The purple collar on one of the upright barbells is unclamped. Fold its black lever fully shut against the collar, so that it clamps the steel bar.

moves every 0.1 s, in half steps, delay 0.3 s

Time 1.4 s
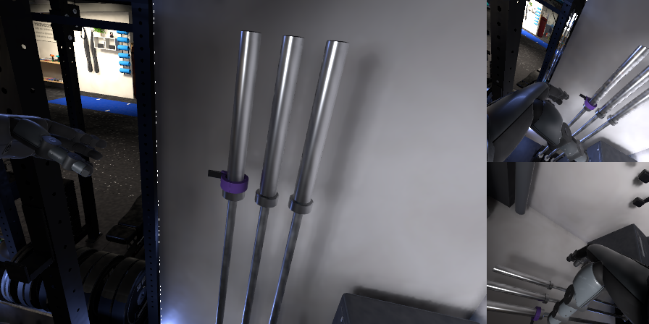C524 R529545263482504598595528516096t517487622i529606624m506607625r482607621e548607172 L445545347584548524534486407096t517513622i529394623m506393625r482393621e368598319

hold
Lt500501499i500498499
Lt500508497i501491496m500495498r500498499
Lt500516492i502484491m500490494r499492495
Lt500519488i502479485m500481487r498485490
Lt500516488i502483487m500481486r498483488
Lm500487490
Lt500505495i501495494m500494494r499492494
Lt500502498r499494495
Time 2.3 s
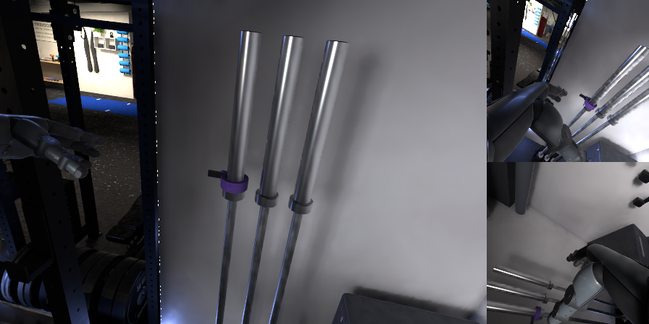C524 R529545263482504598595528516096t517487622i529606624m506607625r482607621e548607172 L445545347584548524534486407096t517530612i531377614m506379616r481382614e368598320

R500500500 Lm500499499
L505510514502496498500
L516528537506490495500
L526542558508486495500e486528505
L531552571510484495500e476524482
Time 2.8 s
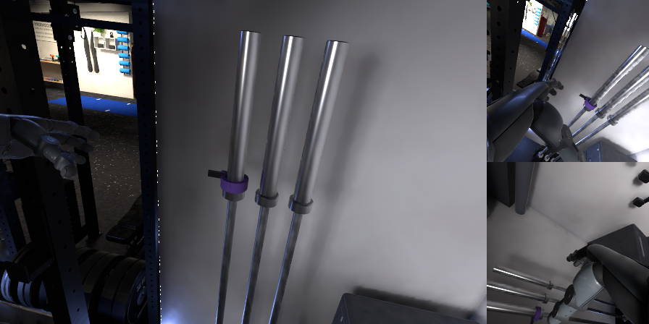C524 R529545263482504598595528516096t517487622i529606624m506607625r482607621e548607172 L445545347584548524534486407096t517537606i532370606m506369607r480370605e368598320

L531556575509480493500e479524486
L533556573509480493500e487518495
L535556573511480493500e494510497
L535554575511480493500e501506506
L539554575511480493500e507498513
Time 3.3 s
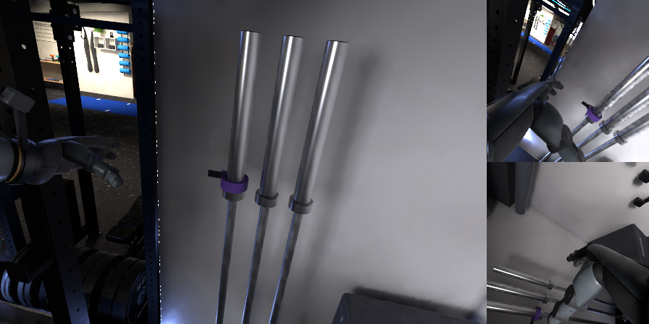C524 R529545263482504598595528516096t517487622i529606624m506607625r482607621e548607172 L453558365582540540547492412096t517537606i532370606m506369607r479369604e364605320

L542554576511480493500e513488515
L542554576511480491500e522484522
L543550574511480491500
L547546572511482493500
L549544574509482493500
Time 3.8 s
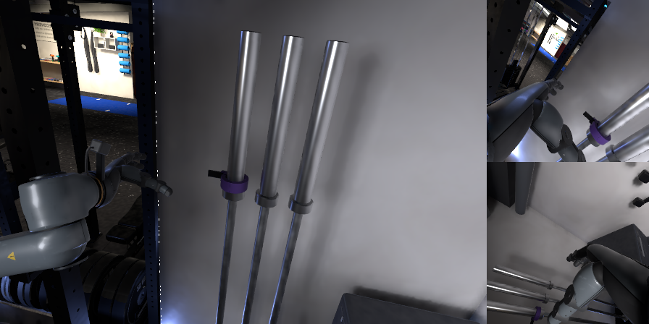C524 R529545263482504598595528516096t517487622i529606624m506607625r482607621e548607172 L462571384576531557561497421096t517537606i532370606m506369607r479369604e365604322

L551536565509482493500
L547524550509486493500
L531512529506490495500
L511504511
hold
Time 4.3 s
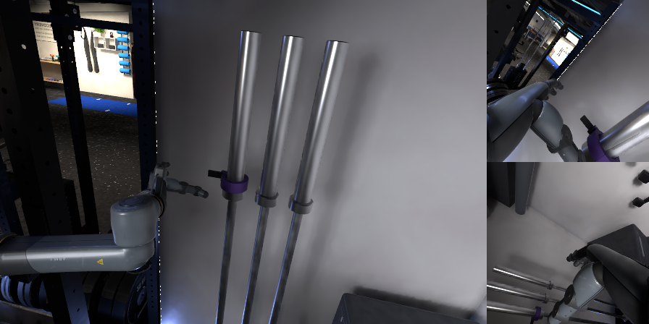C524 R529545263482504598595528516096t517487622i529606624m506607625r482607621e548607172 L476584406566520573574500433096t517537606i532370606m506369607r479369604e382606341

hold
hold
hold
hold
L504500504
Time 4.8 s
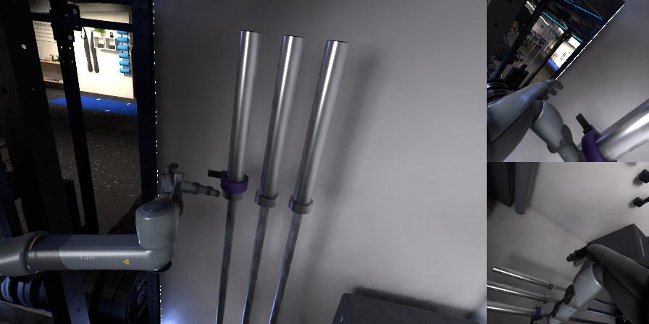C524 R528545262482504598595528516096t517487622i529606624m506607625r482607621e548607172 L479585408563517575576500436096t517537606i532370606m506369607r479369604e384607343

hold
hold
hold
hold
L528508519
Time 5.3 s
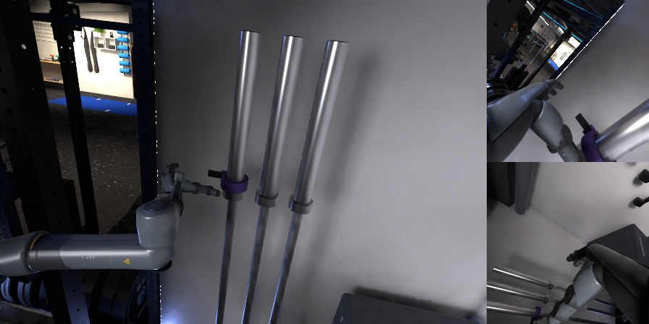C524 R529545263482504598595528516096t517487622i529606624m506607625r482607621e548607172 L479585409564518575576500435096t517537606i532370606m506369607r479369604e385607343

L558518543500502500500
L573524551
L571522549500502500500
L554512535
L534500519t500497502i500503503m500503503r500503503
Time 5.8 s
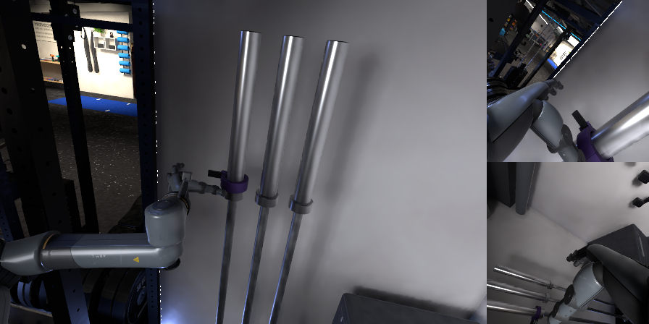C524 R528545262482504598595528516096t517487622i529606624m506607625r482607621e548607172 L487587414564518575576500435096t517537606i532370606m506369607r479369604e395613351

L519496508t500494506i499509508m500508507r501509507
L510498503t500488510i499512510m500512510r501513510
L506498501t500489508i499512509m500512509r501513509
L504500502t500488506i500501500m500513508r501512508
Lt500491505i500503501m500502500r500504503
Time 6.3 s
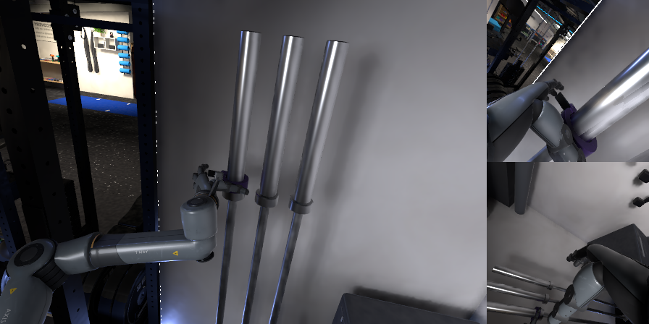C524 R529545263482504598595528516096t517487622i529606624m506607625r482607621e548607172 L499590421565518574575500434096t517533610i531375611m506374612r480375609e406617356

L506502499t500485507i500510504m500505500
Lt499472509i499519507m500508500
Lt499469508i499520506m500512502
Lt499472506i500515504m500514503
L501506508t501475503i500511503m500514504r500503502
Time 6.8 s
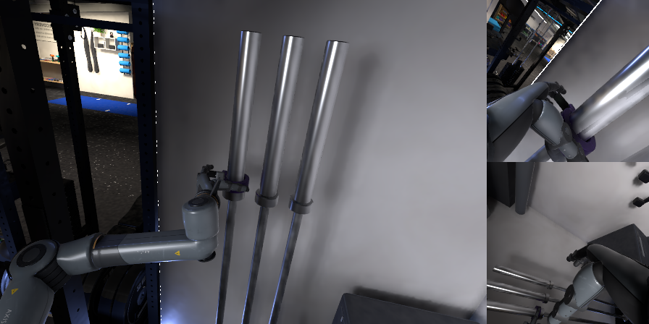C524 R529545262482504598595528516096t517487622i529606624m506607625r482607621e548607172 L499589421565517574575500434096t517518620i530386617m506383618r481386617e407618356

L499506508t502462500i498528506m500520505r501508504
L499506508t503461496i498531503m500521503r501513504
L499506508t503462495i498531501r502516502
L501510508t504462495i499523499m500519500r502517501
L503510506i499523499
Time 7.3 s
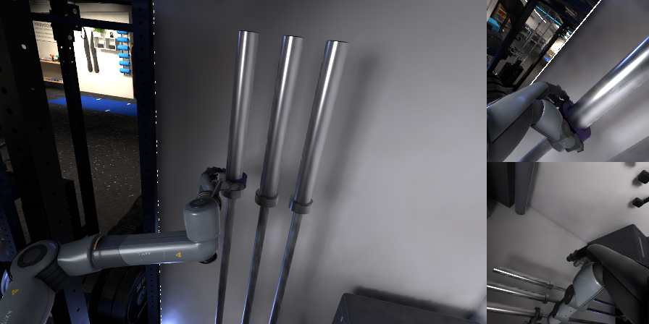C524 R529545262482504598595528516096t517487622i529606624m506607625r482607621e548607172 L500589420565517574575501434079t515496626i528401623m506400622r482389619e407618356

Lt505461495i499522499e498494498
L504510504
L504510502
hold
L504510504i499522499m499519500
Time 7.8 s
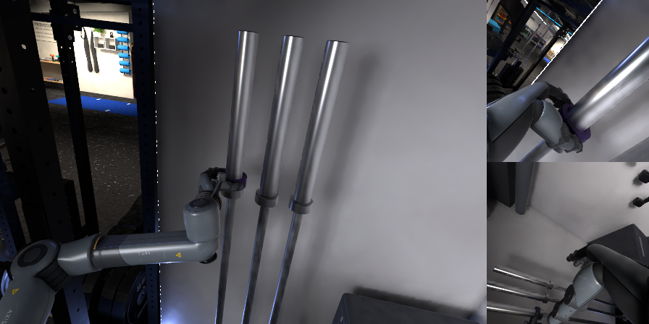C524 R528545262482504598595528516096t517487622i529606624m506607625r482607621e548607172 L500588420565517575575502434075t514496625i528408625m506401624r484410621e407617356

Lt505462496i499521500m499519501
Li499521499m499519500
L501510508i499521499m499519500
Lt505461496i499521499m499519500
Li499521499m499519500
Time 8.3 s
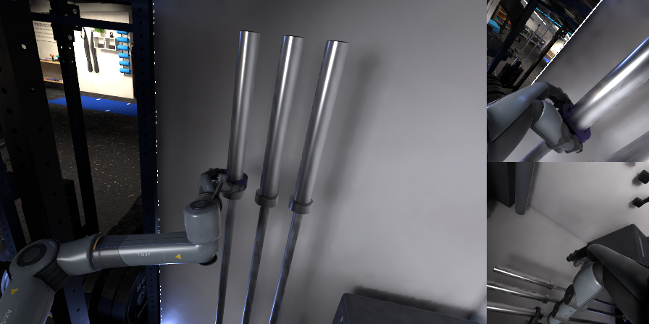C524 R529545262482504598595528516096t517487622i529606624m506607625r482607621e548607172 L500588418565517574575502434075t514497625i528409625m506402624r484410621e407617356

Lt506461496i499521499m499519500
Li500521499m498519500
Li500520499m498519500
Li500520499m498519500
Lt504471498i500515500m499515500
Lt501490501i500505501m499505501
L497510508t500501500i500499500m500499500r500499500
L497510506t500501500m500499500r500498500
L494510505t500501501i500498500m500498500r500497500
L490510501t500501500i500497500m500498500r500497500
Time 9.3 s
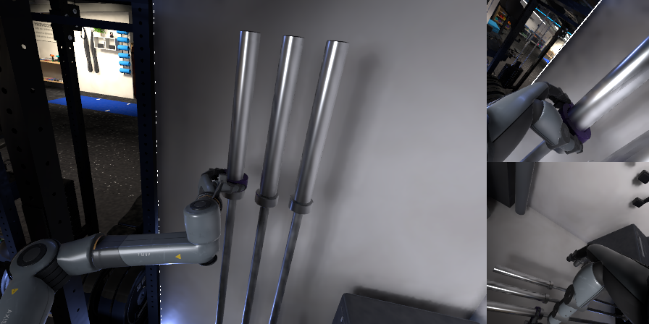C524 R529545262482504598595528516096t517487622i529606624m506607625r482607621e548607172 L500588418565517574575502434078t514499625i528408625m506401625r484410621e407617356

L483510494t501505499i501492500m500495500r499493500
L470510477492500503500t502514496i502482496m500490498r499486499
L452510458486500505500t502519493i503474491m500486495r498482496
L434502440485500508500t502515494m500490495r498484495
L425498433483500512500i501494496m500495497r499491496
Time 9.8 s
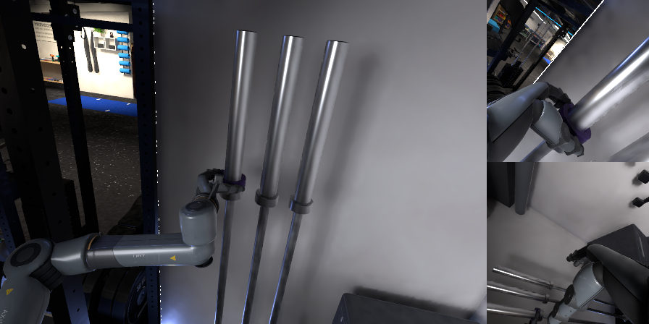C524 R529545262482504598595528516096t517487622i529606624m506607625r482607621e548607172 L497589415565519574575501434092t515505624i529399625m506394624r483401621e402615355

L436500438485500511500i500503500
L451502452489498507500
L476502476492500505500t500501500
hold
hold
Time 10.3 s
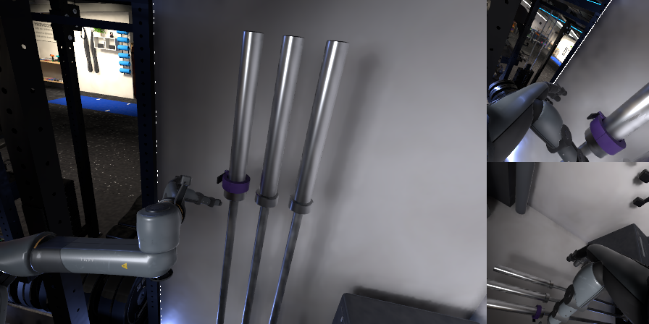C524 R528545262482504598595527516096t517487622i529606624m506607625r482607621e548607172 L479590400562533571575498434096t517520618i530386618m506385620r481385616e385607344

hold
hold
hold
L497498494
L495498494
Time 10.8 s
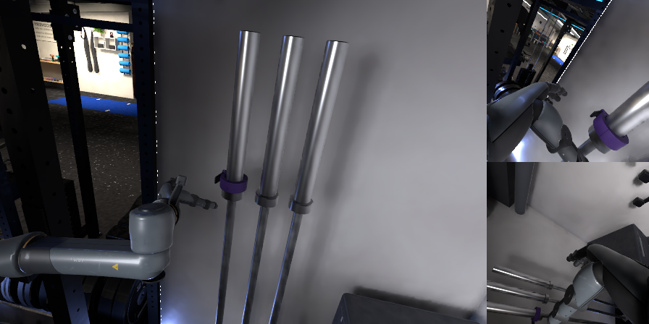C524 R529545263482504598595528516096t517487622i529606624m506607625r482607621e548607172 L479591400562535570575498434096t516521618i530386618m506385620r481385616e384606343

hold
L498500500
hold
hold
hold
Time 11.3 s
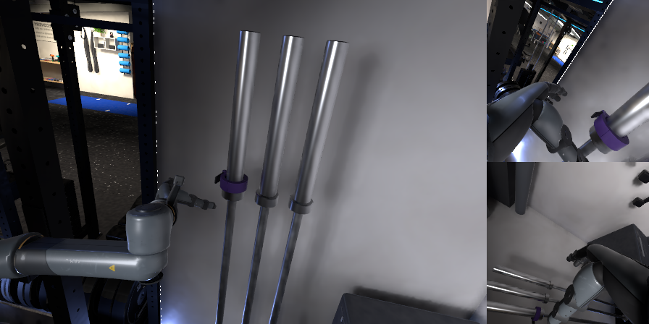C524 R529545263482504598595528516096t517487622i529606623m506607625r482607621e548607172 L478590399562535570575498434096t516521618i530386618m506385620r481385616e384606342

hold
hold
hold
hold
hold
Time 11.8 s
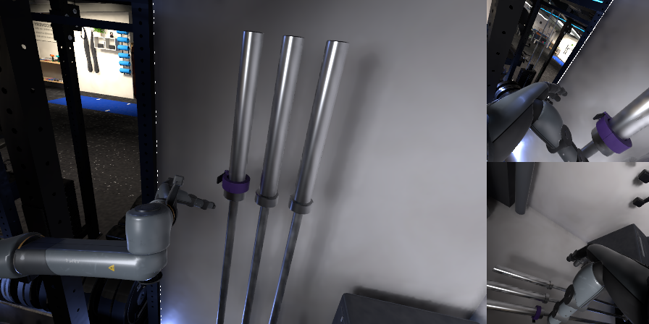C524 R529545263482504598595528516096t517487622i529606623m506607625r482607621e548607172 L478590399562535570575498434096t516521618i530386618m506385620r481385616e384606342

hold
L500500500
hold
hold
hold
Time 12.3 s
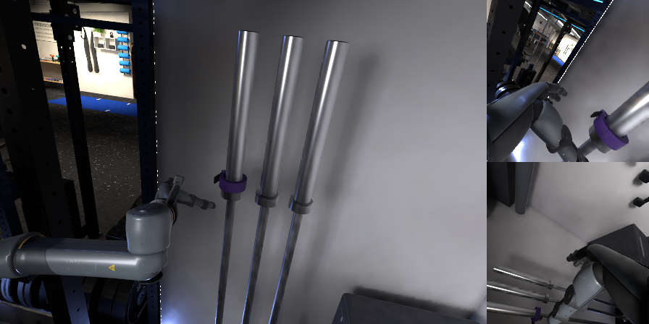C524 R529545263482504598595528516096t517487622i529606624m506607625r482607621e548607172 L478590399562535570575498434096t516521618i530386618m506385620r481385616e384606342

hold
hold
hold
hold
hold
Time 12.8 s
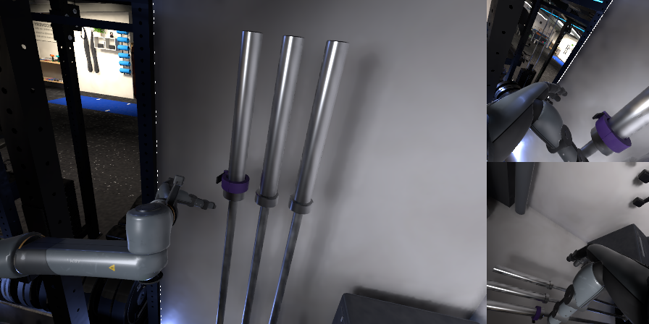C524 R529545263482504598595528516096t517487622i529606624m506607625r482607621e548607172 L478590399562535570575498434096t516521618i530386618m506385620r481385616e384606342

hold
hold
hold
hold
hold
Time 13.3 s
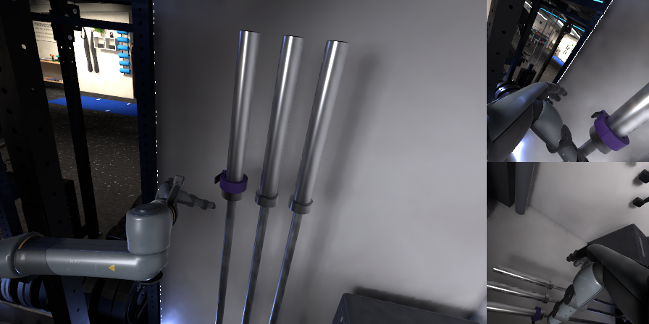C524 R529545263482504598595528516096t517487622i529606624m506607625r482607621e548607172 L478590399562535570575498434096t516521618i530386618m506385620r481385616e384606342

done
